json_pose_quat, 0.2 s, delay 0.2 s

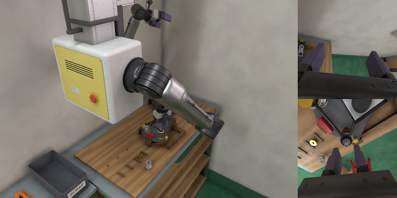R 358 -56 170, 0 0 -100, 91 -42 0, 30. L 624 128 691, 82 -42 -39, -20 -85 49, 94. Base. Camera -518 -653 972, 68 53 -51, 61 -79 -1
{"right": {"position": [0.358, -0.056, 0.170], "rotation": [0.001, -0.841, -0.540, 0.001], "gripper": 0.030}, "left": {"position": [0.624, 0.128, 0.691], "rotation": [0.274, 0.832, 0.037, 0.481], "gripper": 0.094}, "base": [0.000, 0.000, 0.000]}

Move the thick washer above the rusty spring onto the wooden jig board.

{"right": {"position": [0.357, -0.056, 0.141], "rotation": [0.002, -0.841, -0.540, 0.001]}}
